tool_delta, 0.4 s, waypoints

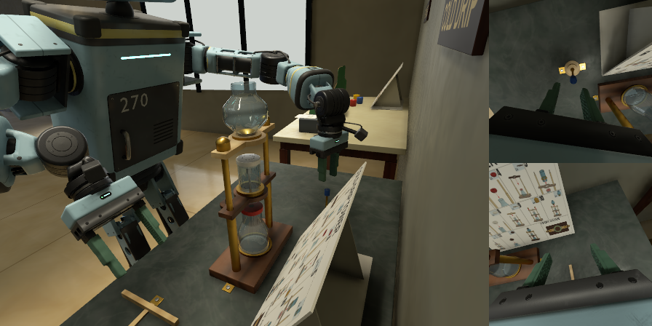R -194 297 351, 55 77 -32, -51 1 -86, 74. L 219 354 708, 1 100 -1, -80 0 -60, 40. Base. Camera 519, -3 39 92, 100 7 0

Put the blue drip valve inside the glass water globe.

R500500500 L504506545500500500500 B500500500
